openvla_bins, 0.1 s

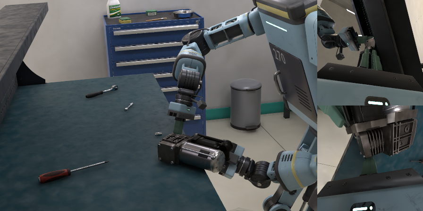R 62 115 1600, -21 98 0, -54 -11 -83, 0. L 162 151 1575, -90 -40 15, -43 86 -29, 9. Base. Camera 697, -5 -94 -34

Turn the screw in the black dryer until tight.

128 128 128 128 128 128 0 127 129 128 91 112 134 0 128 128 128
